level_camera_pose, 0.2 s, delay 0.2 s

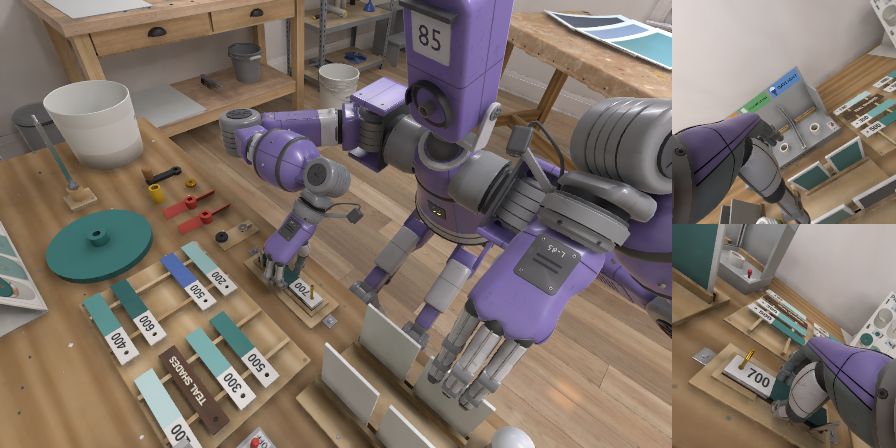R -56 608 449, -2 100 -1, -72 -2 -70, 25, tips 14 26 124, 24 66 125, 6 67 125, -10 42 56. L 163 333 179, 0 100 0, 69 0 72, 96, tips 15 12 123, 21 -106 124, 4 -106 125, -13 -107 122. Base. Camera 632, 5 71 71, 100 -7 0
R486652362498600499428498430025t500500500i500500500m500500500r500500500 L541583295500600500569500572096t500500500i500500500m500500500r500500500 B500500500

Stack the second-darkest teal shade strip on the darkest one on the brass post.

R486652362498600499428498430027t500499500i500501500m500501500r500499500
